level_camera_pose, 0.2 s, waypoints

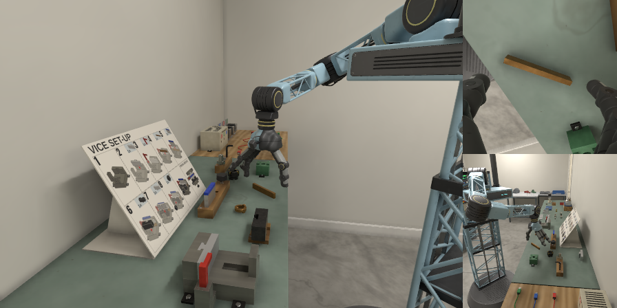R 119 335 925, -1 100 1, -79 -1 61, 135, tips 0 -81 176, 30 125 157, 0 77 178, -30 117 164. Base. Camera 401, 0 26 96, 100 0 0
R530584481499600501421499561135t500500500i500500500m500500500r500500500 B500500500

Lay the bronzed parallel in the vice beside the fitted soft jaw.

R530588481500600500443500582134t500502500m500501500r500504496
